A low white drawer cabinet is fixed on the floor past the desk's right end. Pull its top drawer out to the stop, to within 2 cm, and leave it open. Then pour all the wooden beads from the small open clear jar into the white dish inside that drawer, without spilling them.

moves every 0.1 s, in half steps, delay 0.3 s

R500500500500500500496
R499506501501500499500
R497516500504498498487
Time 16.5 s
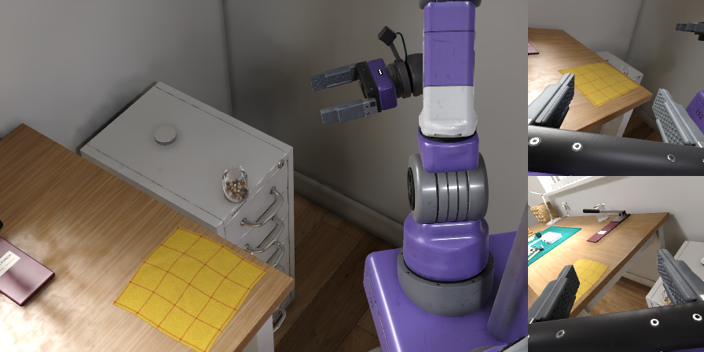C548 R515751516402516485487515598094e561673497 L476766389481509598598494519094e529699326

R494534500510496495500
R492556500514494491489
R489576500519490488500
R489590497525488485492
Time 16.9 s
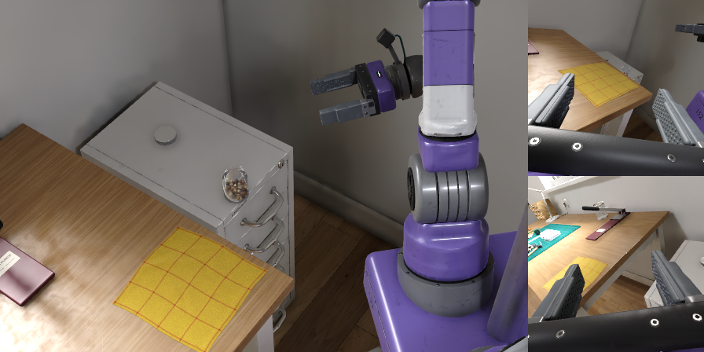C548 R515754516403517484486513598081e561674498 L476766389481509598598494519094e529699326

R489596497529488481500
R490594499529486481492
R490590502529486481500
R492588506529486481492
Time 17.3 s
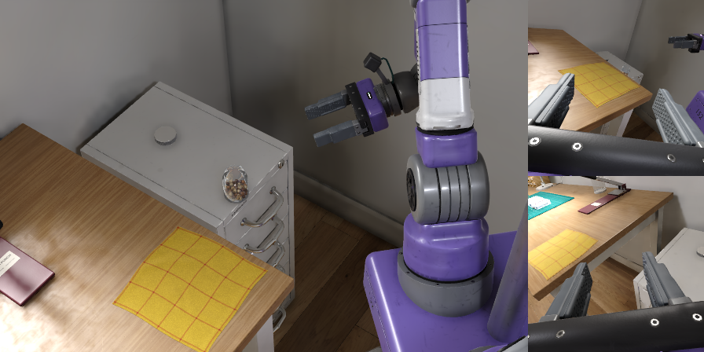C548 R512771515406529481480498598061e559680507 L476766389481509598598494519094e529699326

R493586510529486481500
R495582511529486481492
R493580516531486482500
R493578519531486482497e486532523
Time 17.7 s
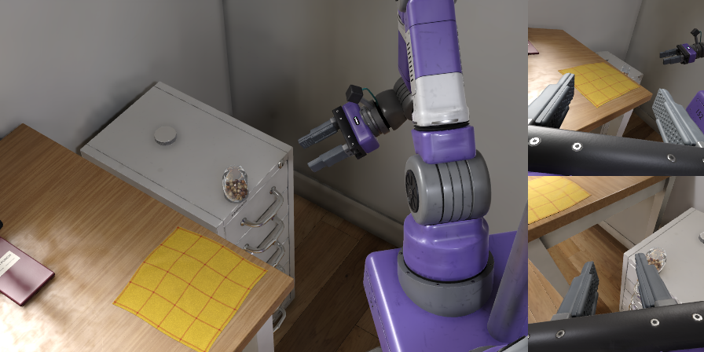C548 R510790516414546479468481593045e556688516 L476766389481509598598494519094e529699326

R494576524529486481500e485532522
R495572528529486481500
R492572531529486481500
R491572536526486481500
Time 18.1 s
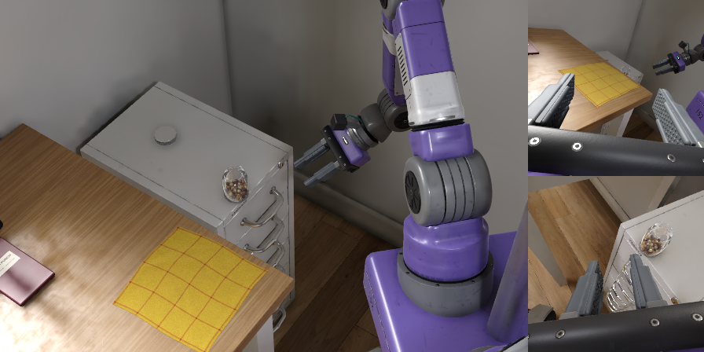C548 R509808520423561482454467582034e552696522 L476766389481509598598494519094e529699326

R488572539526484481500
R484572540529484481500
R480568536526486484500
R475562529521490487500
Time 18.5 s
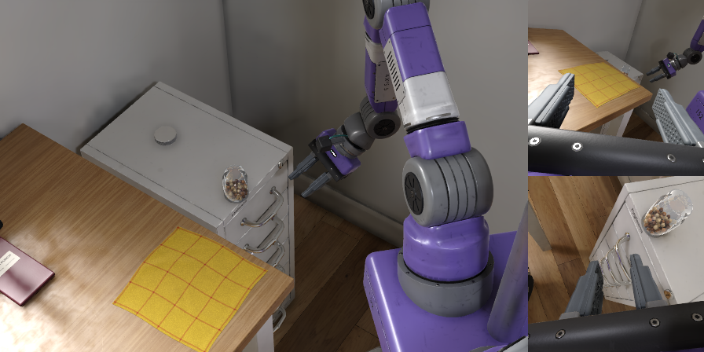C548 R507824527434574488441458569034e547704527 L476766389481509598598494519094e529699326

R479550519515492490500
R483532509508496494500
R492516503
R497506500501500499500
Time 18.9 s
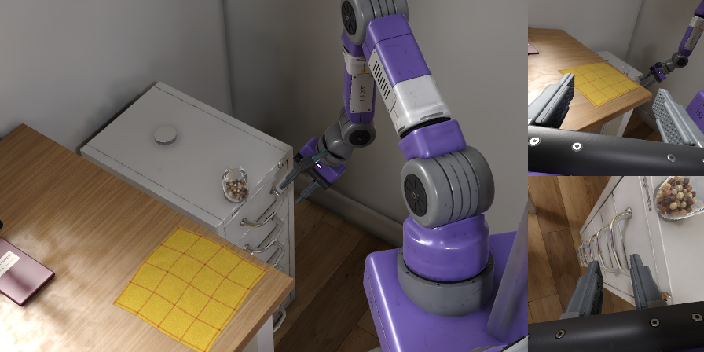C548 R502838534444582496429455554034e539714529 L476766389481509598598494519094e529699326

hold
hold
R500500500
R496506499
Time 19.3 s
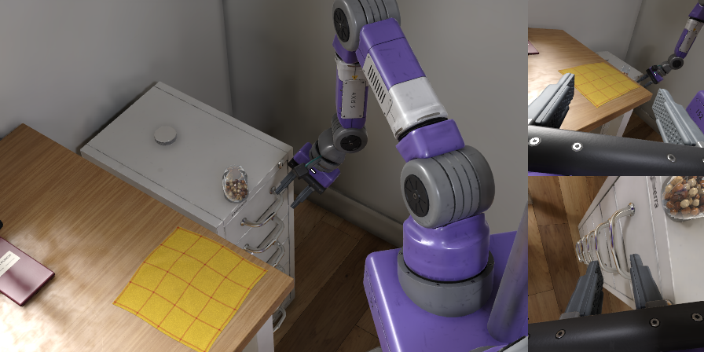C548 R501841535445584497428455552034e536718530 L476766389481509598598494519094e529699326

R491514497
R483526498
R477536498501500501500
R474540495
R476538496e487538505
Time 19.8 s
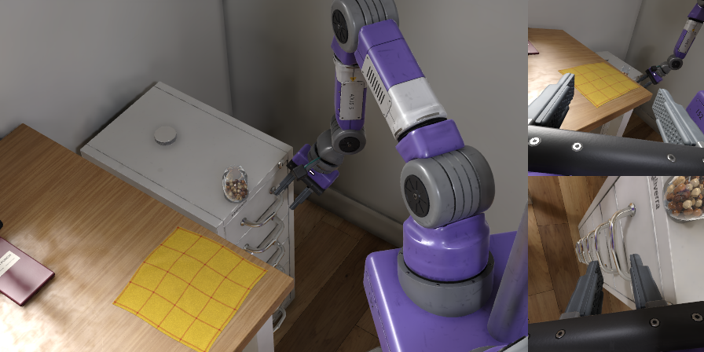C548 R500843534446584497428455552034e535719530 L476766389481509598598494519094e529699326

R477534498
R482528499
R486522500
R492516500
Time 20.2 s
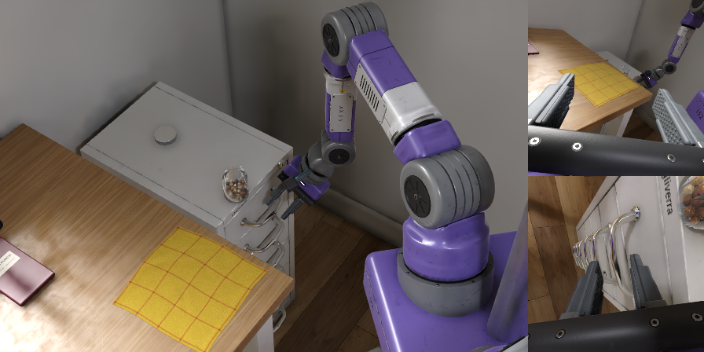C548 R495851534445584498428454552034e532727531 L476766389481509598598494519094e529699326

R496508499
hold
hold
R501500501500500500466
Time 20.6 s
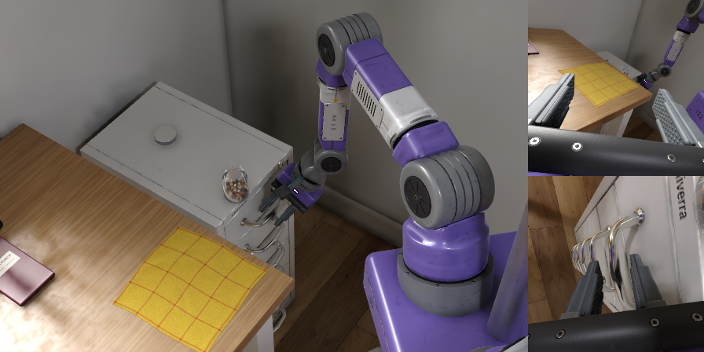C548 R492856534445584498428454552034e530732531 L476766389481509598598494519094e529699326

hold
R500500500
hold
hold
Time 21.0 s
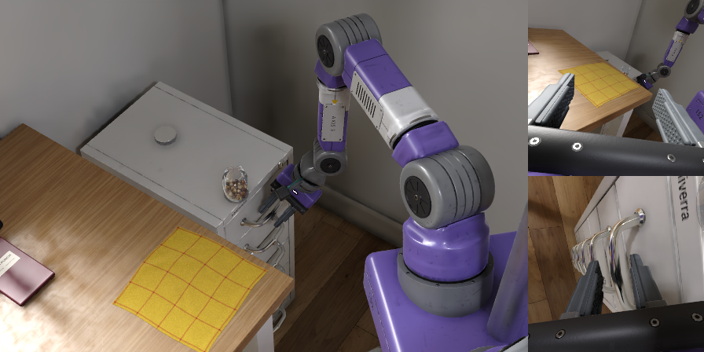C548 R491856534445584498428454552034e530732531 L476766389481509598598494519094e529699326

hold
hold
hold
R507500496499502499500
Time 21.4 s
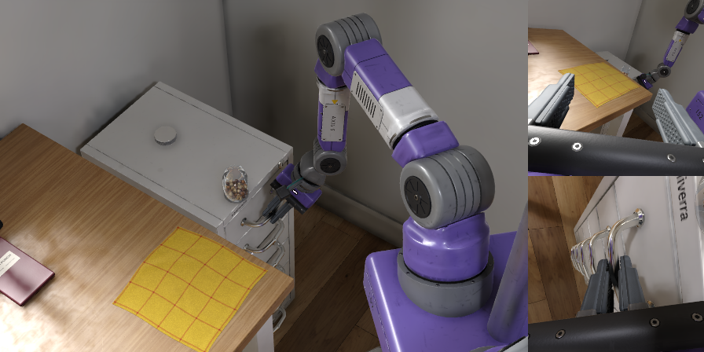C548 R491856534445584498428454552013e530732531 L476766389481509598598494519094e529699326

R515500490497502497500
R528500479496502493500
R543500469493502490500
R560500457490502488500
R569502450487500488500
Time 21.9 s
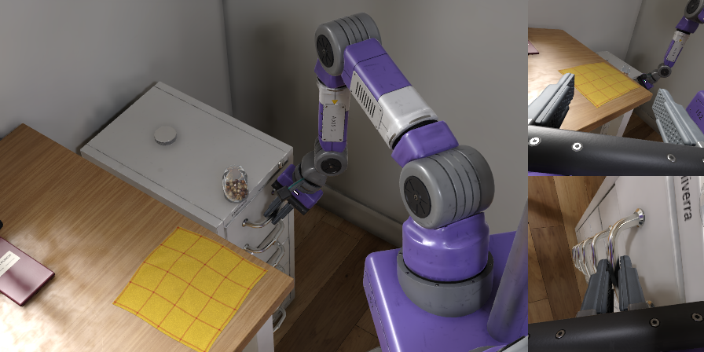C548 R493856533446584498427455552013e529732531 L476766389481509598598494519094e529699326

R578502444487500485500
R583502441487502485500e516492507
R586502438487502485500e517498508
R586502438487502485500e517504508
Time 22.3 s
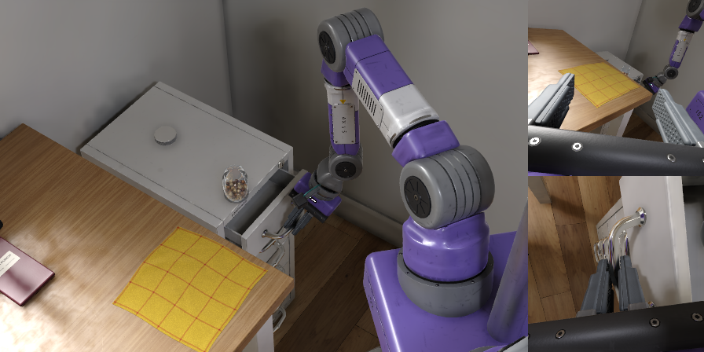C548 R505856524453588492424464554013e530730531 L476766389481509598598494519094e529699326

R586502438487502485500e513508507
R586504438487502485500e516514509
R586504438490502485500e513518510
R586504438488502483500
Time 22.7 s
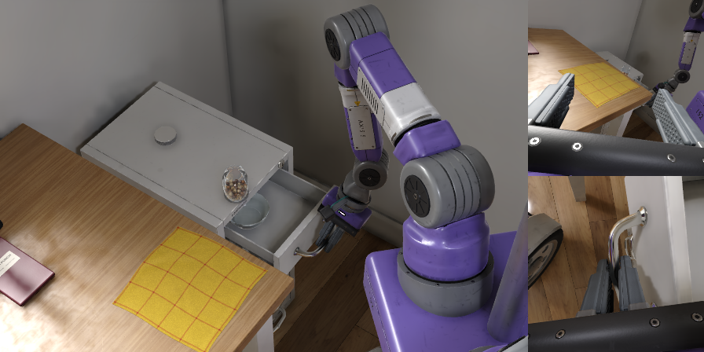C548 R523856511463592485421477557013e533729532 L476766389481509598598494519094e529699326

R580504441488502486500
R575504447490502488500
R561504456491502492500
R549504466493502493500
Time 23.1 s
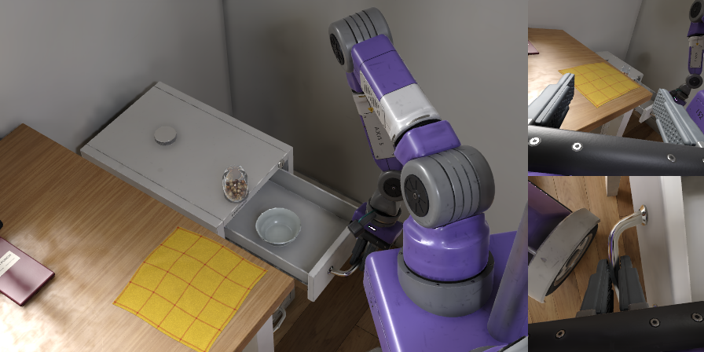C548 R540856498472594479419489558013e535732533 L476766389481509598598494519094e529699326

R535504475
R526504481
R521504484
R518504487
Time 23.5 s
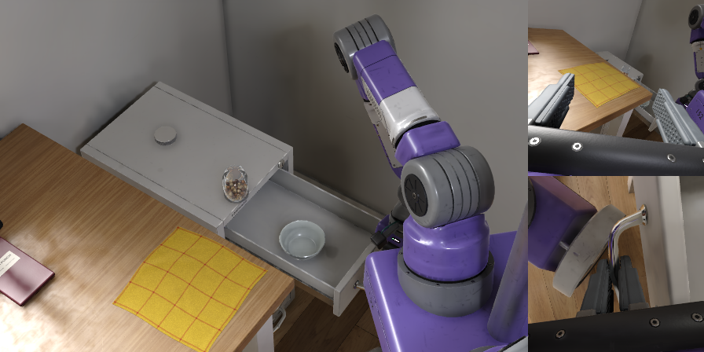C548 R552856490477594475419496558013e537737535 L476766389481509598598494519094e529699326

R514504491
R510504493
Re509506503
hold
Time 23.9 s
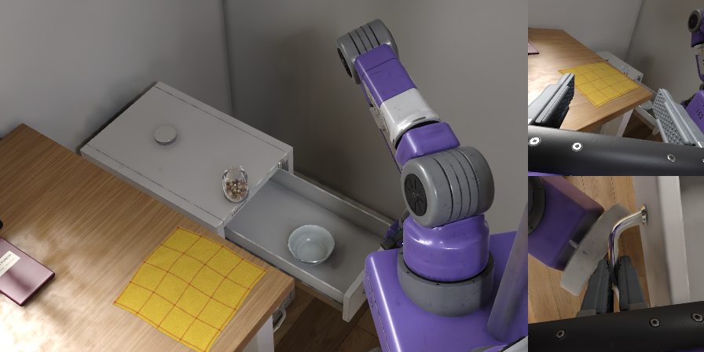C548 R556856487477594475419496558013e539741536 L476766389481509598598494519094e529699326

hold
hold
R500500500500500500500
hold
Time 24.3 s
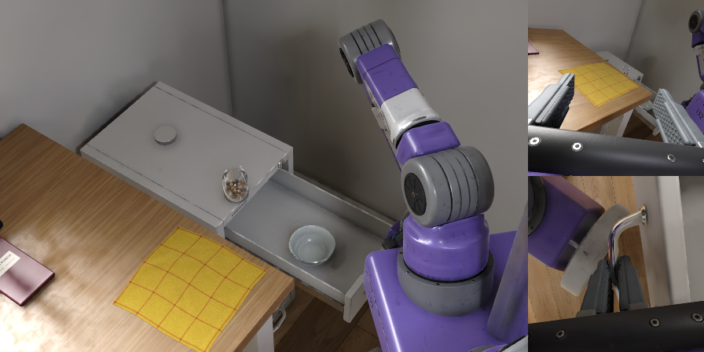C548 R556856487477594475419496558013e540741536 L476766389481509598598494519094e529699326

hold
hold
R500500500500500500510
R500500500500500500509
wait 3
R504494501
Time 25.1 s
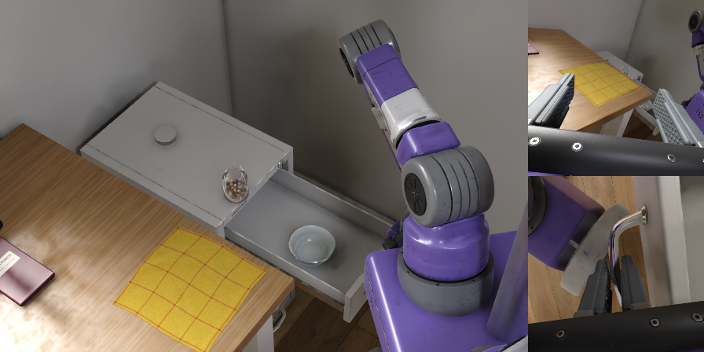C548 R556856487477594475419496558023e540741536 L476766389481509598598494519094e529699326

R510486501499502499500
R513470504
R510454507496500502500
R499444510492504509500
R483442515489510517510
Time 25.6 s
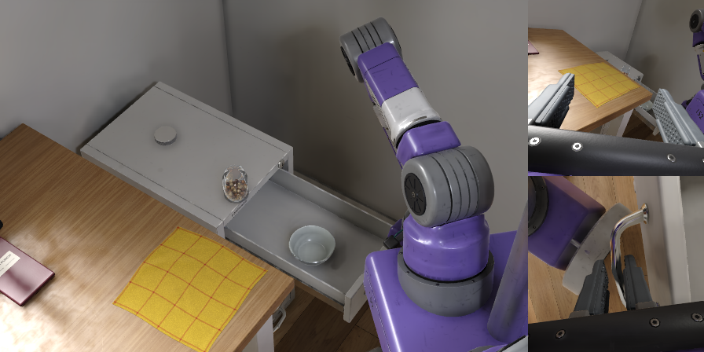C548 R557854487477594474419496559022e541740536 L476766389481509598598494519094e529699326

R463444525488516524500
R444450538488520527530
R431456550489522529500
R424462557489524529532
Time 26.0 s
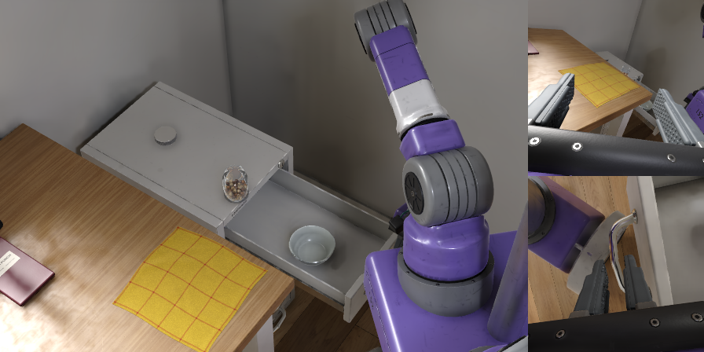C548 R557843489470591471422494562022e547726536 L476766389481509598598494519094e529699326

R420464562489524529500
R418466566489522529516
R416466569487522529500
R416466572484522529512
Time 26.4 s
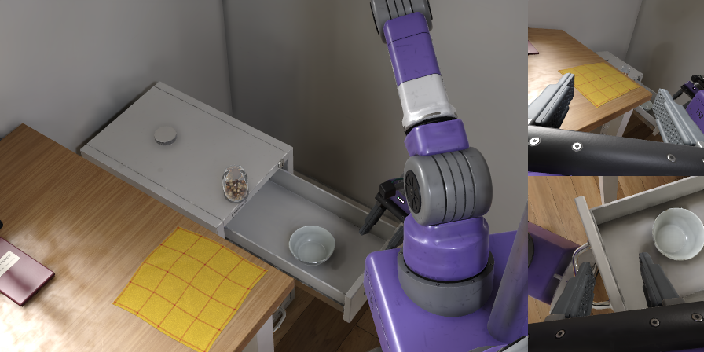C548 R543833499448580471435485574061e552717534 L476766389481509598598494519094e529699326

R416466572482520527500
R416466569482518527504
R416468566480516527500
R418470563477514528500
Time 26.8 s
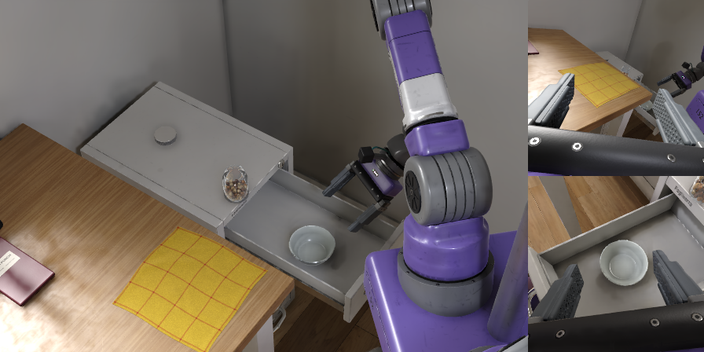C548 R525826514428565474451481585090e551715533 L476766389481509598598494519094e529699326

R421476557474510525500
R424482549474508525500
R430494536477506522500
R443506523479506519500
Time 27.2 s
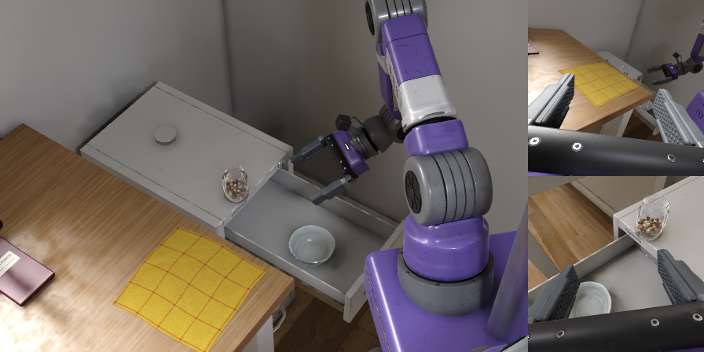C548 R507819529414545474465487593094e549719534 L476766389481509598598494519094e529699326

R458512510486504515500
R473514502493504507500
R486510500497502503500
hold
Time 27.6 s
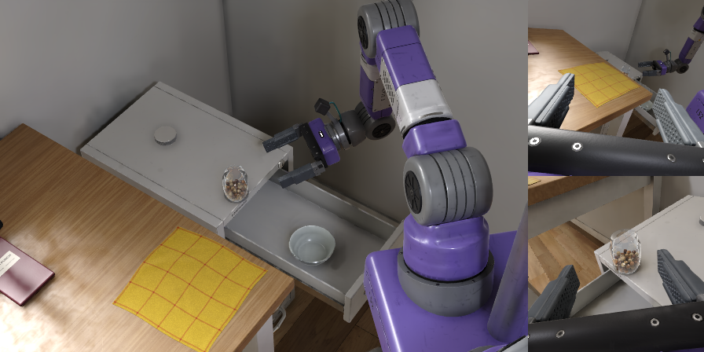C548 R492817537408525471470499595094e547729536 L476766389481509598598494519094e529699326

R500500500
hold
hold
R496502499
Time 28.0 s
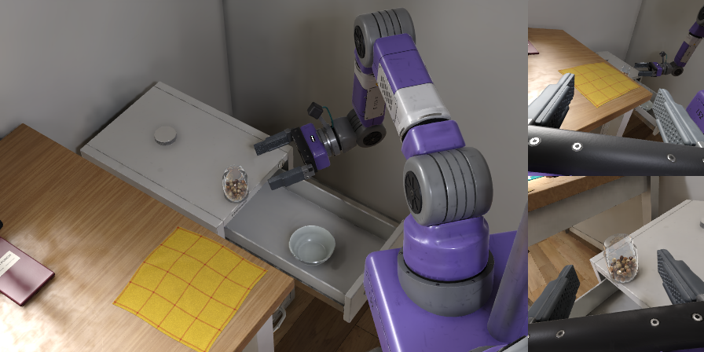C548 R488819537406521471471501596094e546734537 L476766389481509598598494519094e529699326

R486504498499498501500
R470506494499492504500
R456510489499488504495
R450518489499486501500
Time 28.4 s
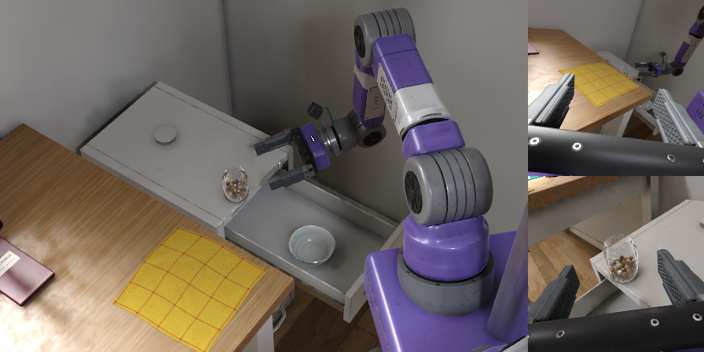C548 R488819537406521472471501596094e546734537 L476766389481509598598494519094e529699326

R450526491501488499487
R456526491504492498500
R461522488503494497492
R471516489
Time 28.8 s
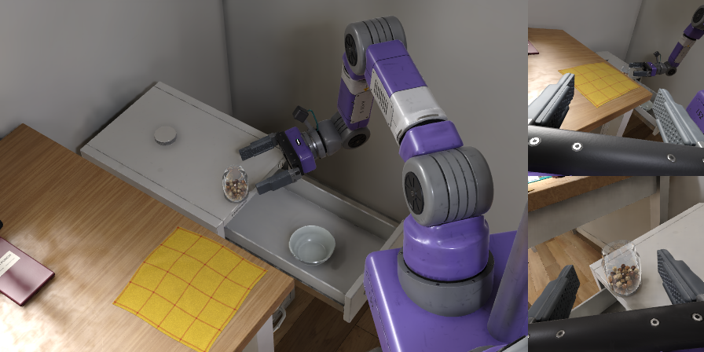C548 R480821535409518464464501593094e541739536 L476766389481509598598494519094e529699326

R480508492501498499500
R490504496
hold
hold
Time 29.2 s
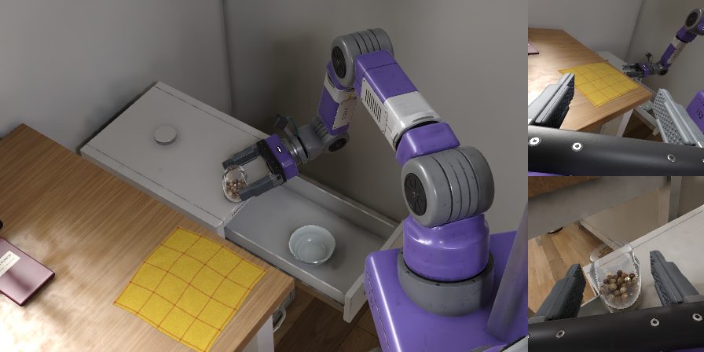C548 R471826533411520460459500591078e536744535 L476766389481509598598494519094e529699326

R500500500500500500469
hold
hold
hold
hold
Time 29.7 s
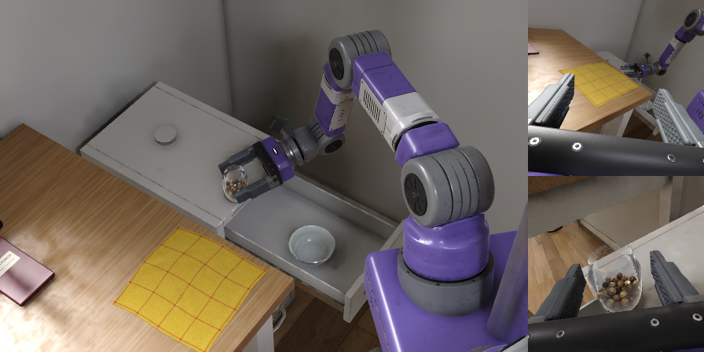C548 R470827532411521459459500591078e535744534 L476766389481509598598494519094e529699326

hold
hold
hold
hold
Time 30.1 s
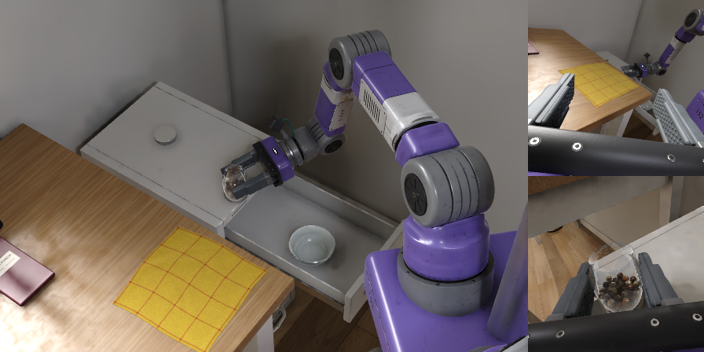C548 R470827532411521459459500591053e535744534 L476766389481509598598494519094e529699326

R503492500503500500500
R507482501506498500500
R514476497511496500500
R520476491518492501500
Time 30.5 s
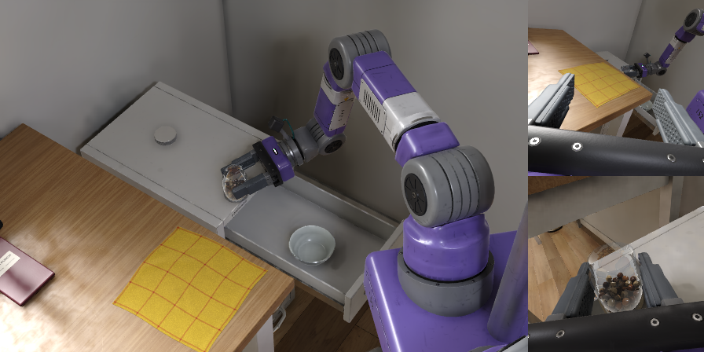C548 R470826532411521459459500591052e535744534 L476766389481509598598494519094e529699326

R526484484526488502500
R532492481528486502500
R536502479530484501500
R539508479533484501500
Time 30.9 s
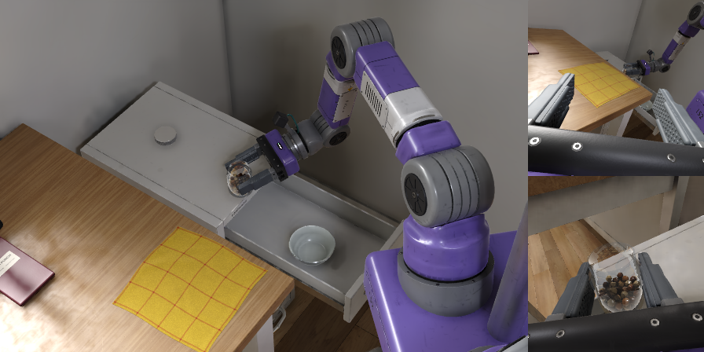C548 R474822531413525459455490589052e536737534 L476766389481509598598494519094e529699326

R540514480531484502500
R542518482531484502500
R545522485533486501500
R548522487533486501500
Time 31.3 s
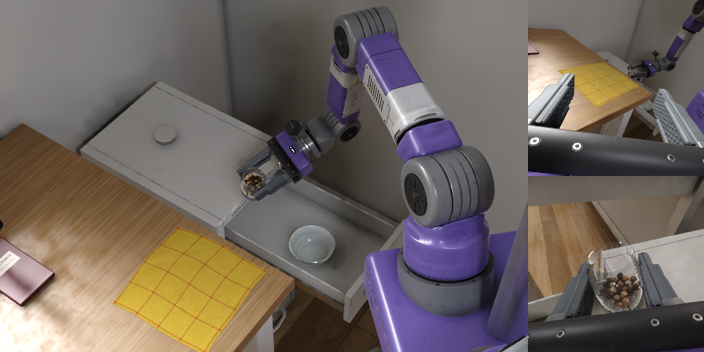C548 R481822527417534456446470578052e537730534 L476766389481509598598494519094e529699326

R551526490533486501500
R554530493533486501500
R557534498531486502500
R557536504530486501500
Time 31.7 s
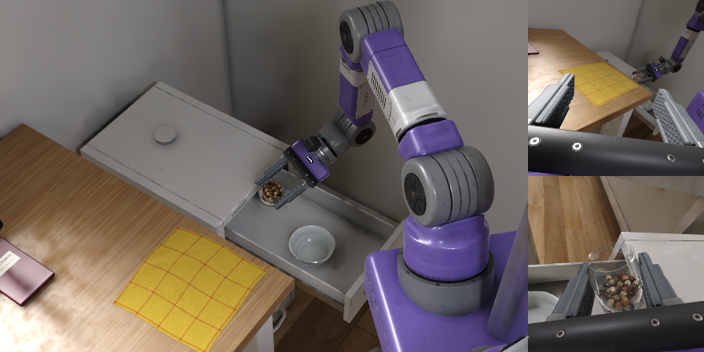C548 R491827524422545457438452562052e539728534 L476766389481509598598494519094e529699326

R547540509527488501500
R536542509521490501500
R521536506514494500500
R510526504508498500500
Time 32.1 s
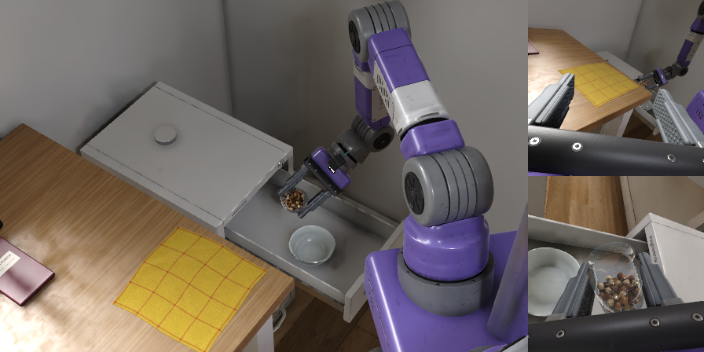C548 R503835523425554461433439543052e543729535 L476766389481509598598494519094e529699326

hold
R500504500
hold
hold
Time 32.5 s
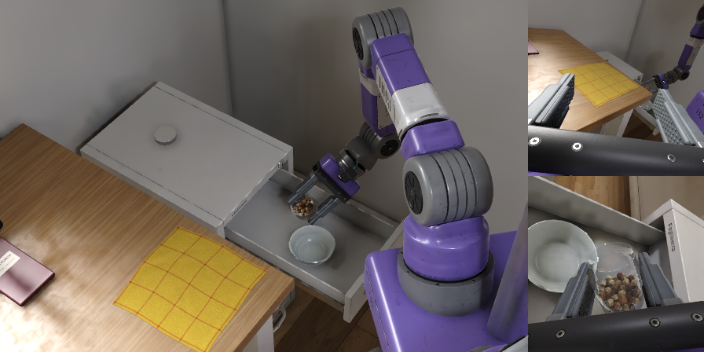C548 R507842525427557463432435535052e545734537 L476766389481509598598494519094e529699326

hold
R497498500503496500500
R496498499507494501500
R494496497511490505500
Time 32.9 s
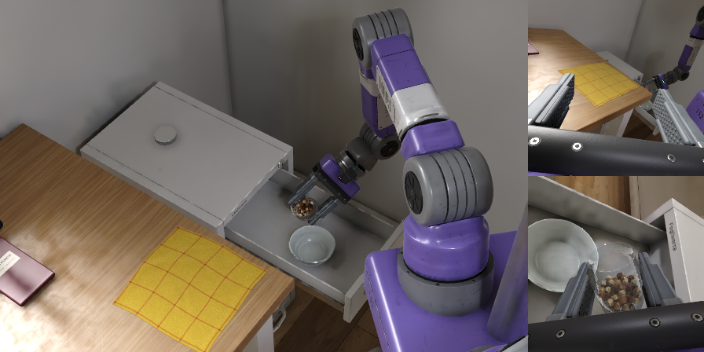C548 R507842525427557463432435535052e545734537 L476766389481509598598494519094e529699326

R493496496516486509500
R491496495522482512500
R491498492524480515500
R491500492526480516500
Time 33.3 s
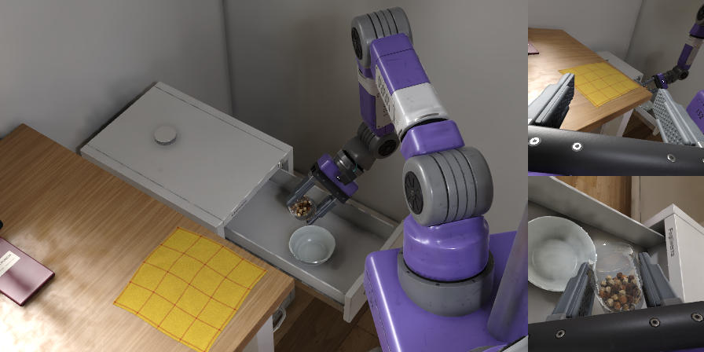C548 R506841524427557462432431526052e545733536 L476766389481509598598494519094e529699326

R491502492526480516500
R493504490526480519500
R494504489526480519500
R495504490526480519500
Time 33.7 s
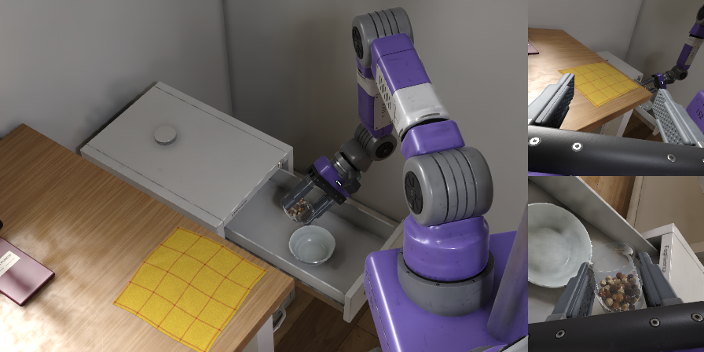C548 R504841523427556462438421503052e545733537 L476766389481509598598494519094e529699326

R495504490525480521500
R497502489525480521500
R498500487525482521500
R500500489523482522500
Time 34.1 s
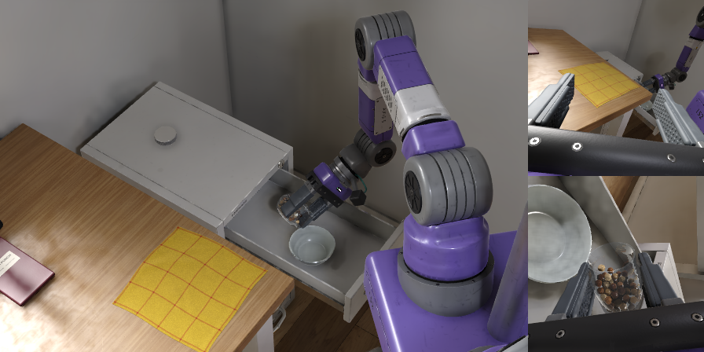C548 R503842520424553462452415478052e546736537 L476766389481509598598494519094e529699326

R501500490522484521500
R503500491520486519500
R503500489519486521500
R503500491518488519500
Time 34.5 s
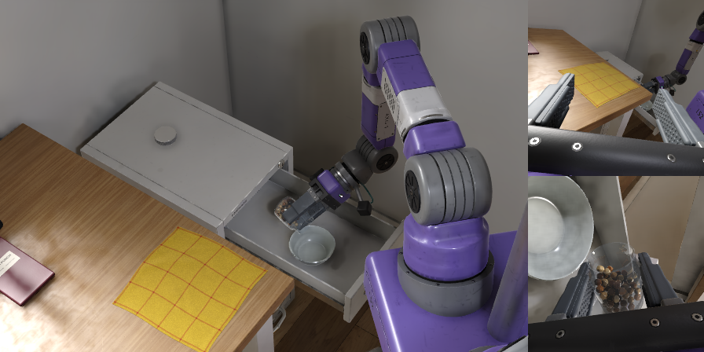C548 R503842518422548460470415457052e549739538 L476766389481509598598494519094e529699326

R504500493516490518500
R503498491516490518500
R505500491516490518500
R505500491518490519500
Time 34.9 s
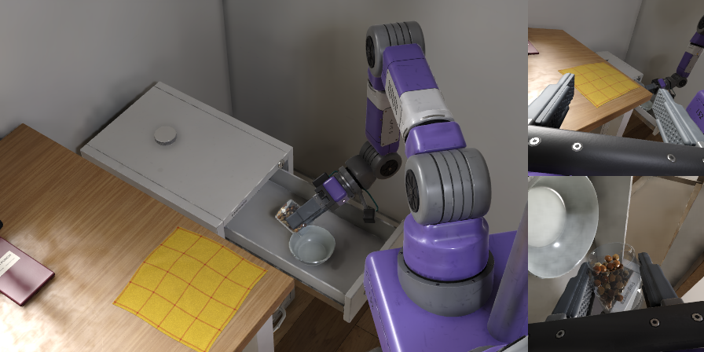C548 R503842516419542459487419443052e551742539 L476766389481509598598494519094e529699326

R505500491518490519500
R507500493516492518500
R507500493516492518500
R507498493515492519500
